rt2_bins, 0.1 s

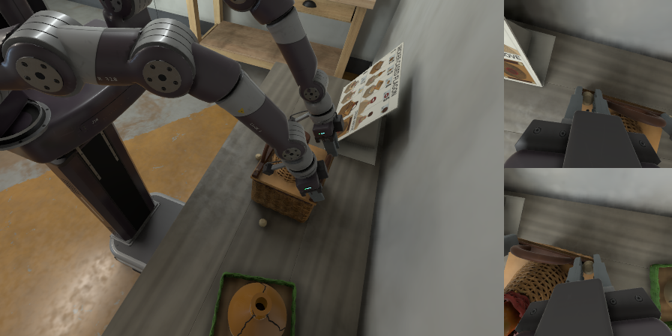R 650 56 171, 43 18 -88, 37 -93 -1, 22. L 659 226 171, 47 3 -88, 6 -100 0, 22. Base. Camera 603 -359 766, -19 56 -80, 93 38 4

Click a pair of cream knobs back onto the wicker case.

0 128 128 128 127 128 128 255 128 128 128 128 128 128 255 128 128 128
